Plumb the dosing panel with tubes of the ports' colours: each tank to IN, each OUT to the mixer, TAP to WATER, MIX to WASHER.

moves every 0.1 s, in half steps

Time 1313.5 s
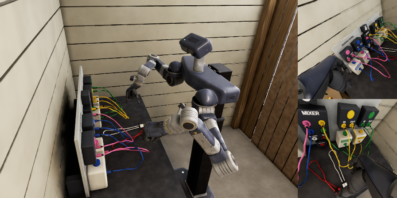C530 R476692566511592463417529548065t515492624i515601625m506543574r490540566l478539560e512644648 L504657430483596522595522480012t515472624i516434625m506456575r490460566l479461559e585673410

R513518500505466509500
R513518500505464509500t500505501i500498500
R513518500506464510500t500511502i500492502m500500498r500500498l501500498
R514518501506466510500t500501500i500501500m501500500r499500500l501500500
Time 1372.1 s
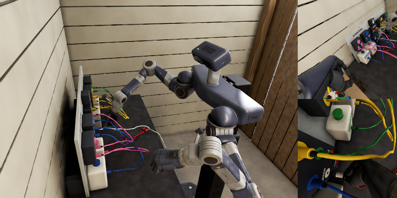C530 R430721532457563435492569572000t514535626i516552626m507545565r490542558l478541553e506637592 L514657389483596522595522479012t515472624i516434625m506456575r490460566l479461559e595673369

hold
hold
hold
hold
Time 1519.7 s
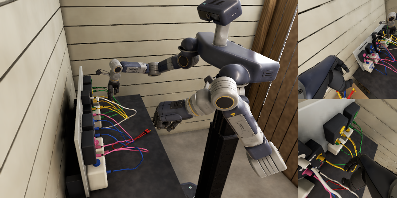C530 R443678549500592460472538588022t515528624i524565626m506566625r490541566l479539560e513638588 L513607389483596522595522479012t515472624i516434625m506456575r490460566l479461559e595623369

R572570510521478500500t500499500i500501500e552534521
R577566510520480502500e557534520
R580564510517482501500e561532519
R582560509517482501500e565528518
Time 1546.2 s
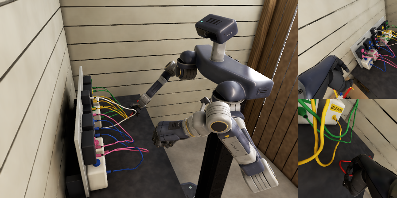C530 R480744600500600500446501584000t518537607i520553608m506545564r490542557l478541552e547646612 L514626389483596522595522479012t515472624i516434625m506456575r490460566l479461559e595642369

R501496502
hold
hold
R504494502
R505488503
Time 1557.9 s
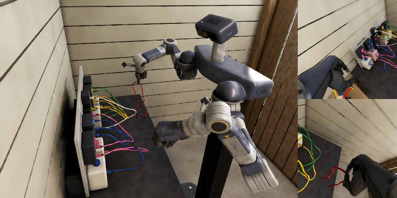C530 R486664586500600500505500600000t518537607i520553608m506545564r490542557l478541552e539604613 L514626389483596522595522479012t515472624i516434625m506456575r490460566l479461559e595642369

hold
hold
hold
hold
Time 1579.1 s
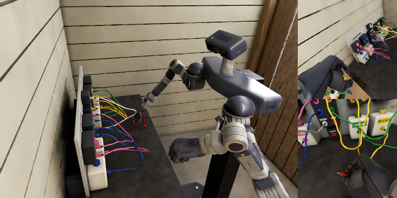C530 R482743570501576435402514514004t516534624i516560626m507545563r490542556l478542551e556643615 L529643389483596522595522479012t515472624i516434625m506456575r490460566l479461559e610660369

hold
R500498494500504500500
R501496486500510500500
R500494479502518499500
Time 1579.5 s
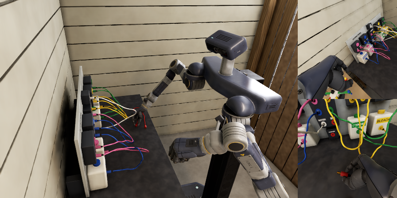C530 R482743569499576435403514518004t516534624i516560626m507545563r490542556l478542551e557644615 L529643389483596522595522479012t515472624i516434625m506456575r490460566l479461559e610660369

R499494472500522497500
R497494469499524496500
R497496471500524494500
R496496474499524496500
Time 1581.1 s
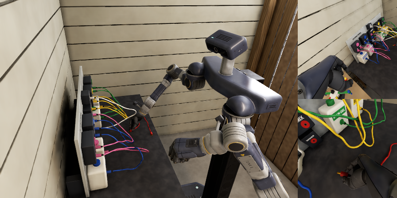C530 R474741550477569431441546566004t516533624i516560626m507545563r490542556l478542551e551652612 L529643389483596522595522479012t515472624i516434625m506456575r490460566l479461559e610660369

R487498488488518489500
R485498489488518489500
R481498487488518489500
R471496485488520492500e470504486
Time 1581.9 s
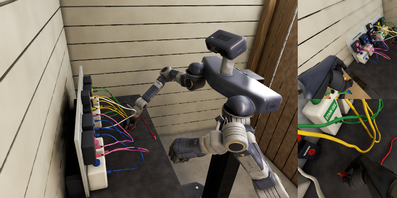C530 R459739543466562429466562571004t515533624i516559626m507545563r490542556l478542551e539655606 L529643389483596522595522480012t515472624i516434625m506456575r490460566l479461559e610660369

R450490485499516498500e458506473
R449492486500516500500e464510473
R451494486500514500500e461506470
R453494488500512500500
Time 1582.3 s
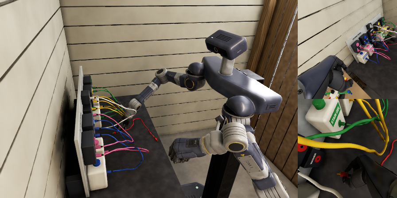C530 R448737540458562433475562574004t515533624i516559626m507545563r490542556l478542551e530656600 L529643389483596522595522480012t515472624i516434625m506456575r490460566l479461559e610660369

R454496489498510501500
R459500493498510501500
R461500494498508501500
R465502496498506501500e476502475
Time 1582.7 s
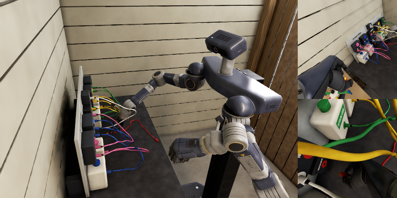C530 R438738538454561436479563575004t515533624i516559626m507545563r490542556l478542551e524658594 L529643389483596522595522480012t515472624i516434625m506456575r490460566l479461559e610660369

R469504498498506501500
R472504498498504501500
R475504498498504501500
R477504501497504503500
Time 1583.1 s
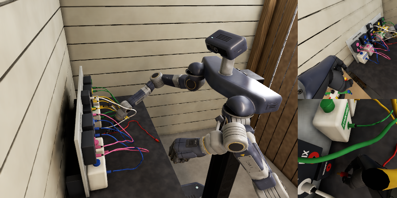C530 R432739538452560436481564575004t515533625i516559626m507545563r490542556l478542551e520659590 L529643389483596522595522479012t515472624i516434625m506456575r490460566l479461559e610660369

R480506501
R482506500498502501500
R482504500498502501500
R486504502498502501500
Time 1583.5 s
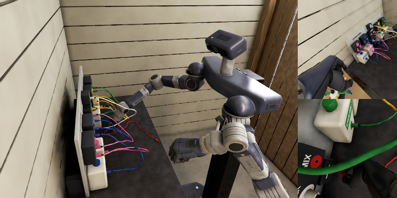C530 R427740538450558436482565574004t515533625i516559626m507545563r490542556l478542551e519661587 L529643389483596522595522480012t515472624i516434625m506456575r490460566l479461559e610660369

R493502501
R497500500
Re497496497
R501500502
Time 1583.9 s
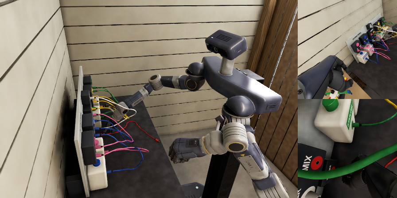C530 R426741538450558436482565574004t515533625i516559626m507545563r490542556l478542551e518662586 L529643389483596522595522479012t515472624i516434625m506456575r490460566l479461559e610660369

hold
R501498502498500501500
R501498502496500501500
R498500501493500498500
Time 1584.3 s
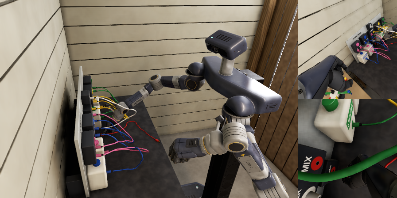C530 R425741538449557435481566573004t515533625i516559626m507545563r490542556l478542551e518662586 L529643388483596522595522480012t515472624i516434625m506456575r490460566l479461559e610660369

R496502501490500495500
R496502501488500495500
R494500502489500496500
R497500503490502498500
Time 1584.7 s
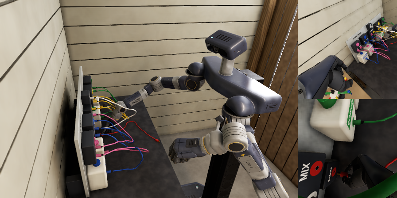C530 R424741538451553431484573567004t515533625i516559626m507545563r490542556l478542551e519664585 L529643389483596522595522480012t515472624i516434625m506456575r490460566l479461559e610660369

R500500500
hold
hold
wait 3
R504498502
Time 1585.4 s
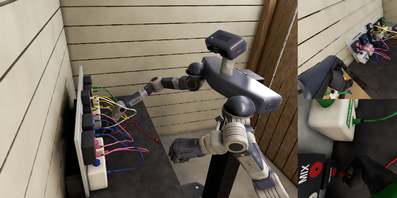C530 R424741538451552430485574566004t515533625i516559626m507545563r490542556l478542551e519665585 L529643389483596522595522479012t515472624i516434625m506456575r490460566l479461559e610660369

hold
hold
hold
R500498500500500497500
R499498498500500494500
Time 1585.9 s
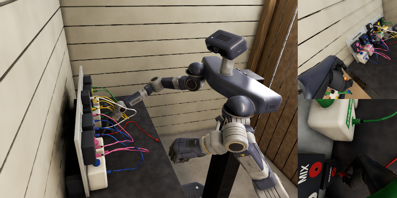C530 R424741538451552430485574566004t515533625i516559626m507545563r490542556l478542551e519665585 L529643389483596522595522480012t515472624i516434625m506456575r490460566l479461559e610660369

R496498498502500493500
R496498498502500490500
R494496500504502489500e479488479
R496496498504502489500
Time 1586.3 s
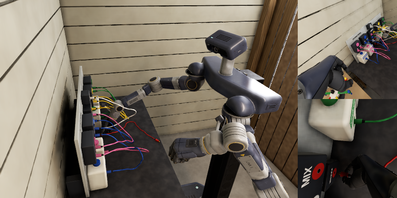C530 R423741537454556431490574567004t515533625i516559626m507545563r490542556l478542551e516664582 L529643389483596522595522480012t515472624i516434625m506456575r490460566l479461559e610660369

R496496498502502490500
R496498498502500490500
R496498498502500490500
hold
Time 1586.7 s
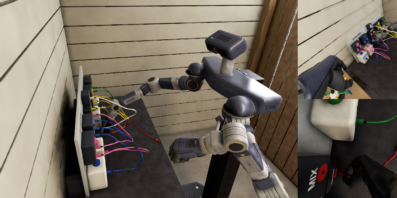C530 R421741537458561433496573568004t515533625i516559626m507545563r490542556l478542551e513662577 L529643388483596522595522480012t515472624i516434625m506456575r490460566l479461559e610660369

R500498500500500497500
hold
hold
hold
R501498502500502500500t501512496i501489496
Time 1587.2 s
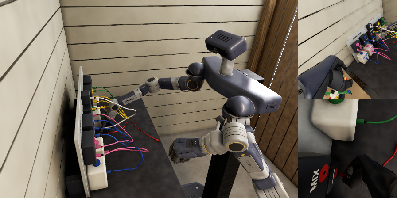C530 R421741537460562433498573569004t515533624i516559626m507545563r490542556l478542551e512662576 L529643389483596522595522479012t515472624i516434625m506456575r490460566l479461559e610660369

R498498501i501488496
R497500500
R496500498
R495498497498500501500
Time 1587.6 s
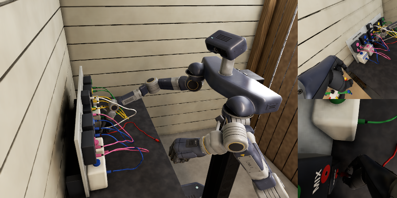C530 R420741537459562433499573569004t514534624i516559626m507545563r490542556l478542551e512663575 L529643388483596522595522480012t515472624i516434625m506456575r490460566l479461559e610660369

R493498498
R493498498
R495496497t503514496i503485495
R493496495t504516495i503483494
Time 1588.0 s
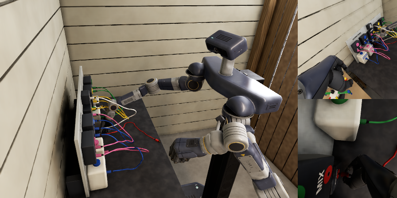C530 R419741536459562433499573568003t513534624i516560626m507545563r490542556l478542551e511663574 L529643389483596522595522479012t515472624i516434625m506456575r490460566l479461559e610660369

R493496495t504518494i503480492
R493496495t505520493i504478491
R495496497t506522492i505476490
Rt506523492i503475489
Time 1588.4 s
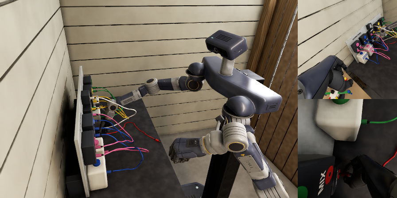C530 R418741536459562433499573568000t512537623i521559626m507545563r490542556l478542551e510663573 L529643389483596522595522479012t515472624i516434625m506456575r490460566l479461559e610660369

Rt507521492i499474488
Rt510522491i505476489
hold
hold
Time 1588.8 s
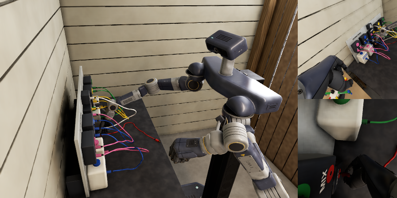C530 R418741536459562433499573568002t511535624i516559625m507545563r490542556l478542551e510663572 L529643389483596522595522480012t515472624i516434625m506456575r490460566l479461559e610660369

hold
hold
R498498501
R497498503
hold
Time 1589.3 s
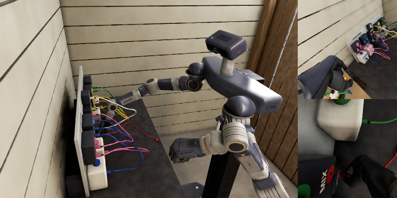C530 R418741536459562433498573568002t511535624i516559625m507545563r490542556l478542551e510663572 L529643388483596522595522480012t515472624i516434625m506456575r490460566l479461559e610660369

Rt511523491
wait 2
R497498500
hold
R496496498
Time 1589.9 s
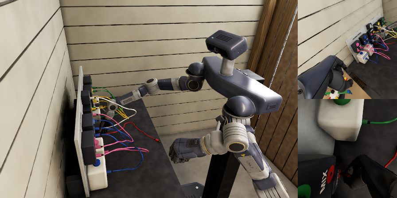C530 R418740536459562433498573568002t511535624i516559625m507545563r490542556l478542551e510663572 L529643388483596522595522480012t515472624i516434625m506456575r490460566l479461559e610660369

hold
R496494495
Rt512524491i505477490
hold
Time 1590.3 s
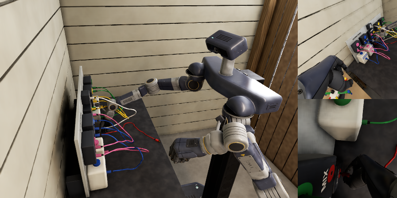C530 R418740536459562433499573568002t513535624i516559625m507545563r490542556l478542551e510663572 L529643389483596522595522479012t515472624i516434625m506456575r490460566l479461559e610660369

R495496497
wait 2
Rt509527488i505473487
Rt509528488i506472487
R493498498
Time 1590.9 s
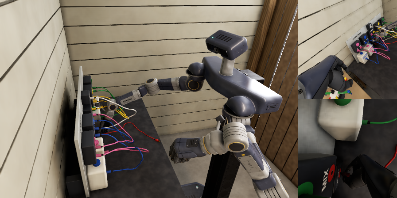C530 R418740536459562433499573568002t514535624i516559625m507545563r490542556l478542551e510663572 L529643389483596522595522479012t515472624i516434625m506456575r490460566l479461559e610660369

R490498498
hold
R490498495
hold
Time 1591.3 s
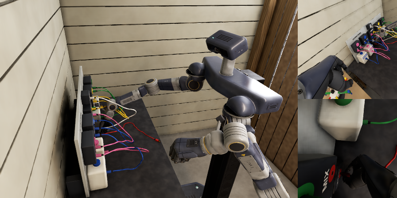C530 R418740536459562433499573568002t514535624i516559625m507545563r490542556l478542551e510663571 L529643389483596522595522479012t515472624i516434625m506456575r490460566l479461559e610660369

hold
R490498498
R489498496
R489498496
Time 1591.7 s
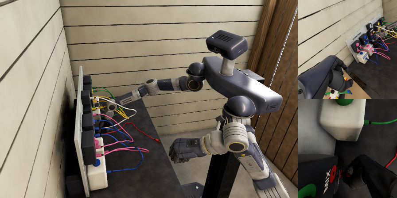C530 R417740536459562433499573568002t514535624i516559625m507545563r490542556l478542551e510663571 L529643388483596522595522480012t515472624i516434625m506456575r490460566l479461559e610660369

R490498498
R490498498
hold
hold
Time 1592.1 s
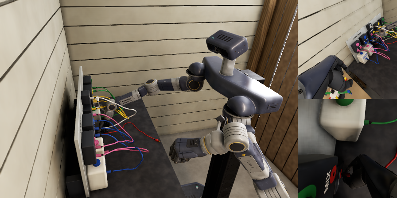C530 R417740536459562433499573568002t513535624i516559625m507545563r490542556l478542551e509663570 L529643388483596522595522480012t515472624i516434625m506456575r490460566l479461559e610660369

R489500496
hold
R489498496
R487498498
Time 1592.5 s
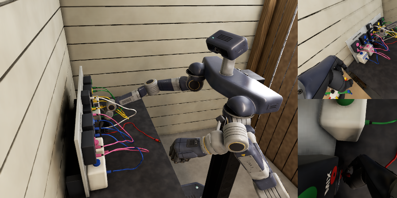C530 R416740536459562433499573568002t512536624i516559625m507545563r490542556l478542551e509663569 L529643389483596522595522479012t515472624i516434625m506456575r490460566l479461559e610660369

Rt512528488
hold
hold
R494498500t507515495i503485494
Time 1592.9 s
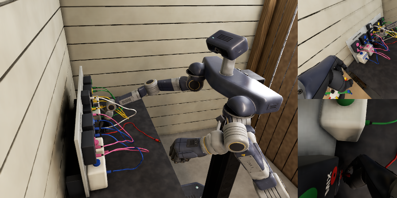C530 R416740536459562433499573568002t513536624i516559625m507545563r490542556l478542551e509664569 L529643389483596522595522479012t515472624i516434625m506456575r490460566l479461559e610660369

R501496502500500500500t499500500i500499500
Rt500498500i500501500
R501498502t499497500i499502500
Rt501497500i500503500
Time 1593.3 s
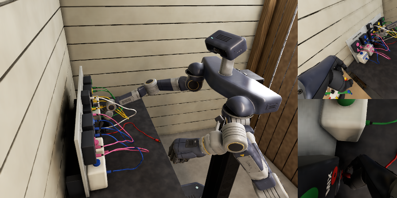C530 R416740536459562433498573568006t512533624i515562626m507545563r490542556l478542551e509663571 L529643388483596522595522480012t515472624i516434625m506456575r490460566l479461559e610660369

Rt501497500i500503500
R508498503501498502500
R512498505500498506500t501498500m500499504r500500503l500499503
R521502506496498514500t502499500r500499504e521500540
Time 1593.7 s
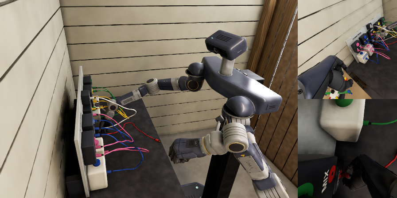C530 R417740536457561433495573568010t513530624i515564626m507544565r490542558l478541552e511663573 L529643388483596522595522480012t515472624i516434625m506456575r490460566l479461559e610660369

R529506507496496520500t502499500m500499508r500497504l501498506
R528508505497496521500m499500505r500499505
R523504502496498517500r500499505l500500503
R513500500498498510500m500500502r500500504l500500502
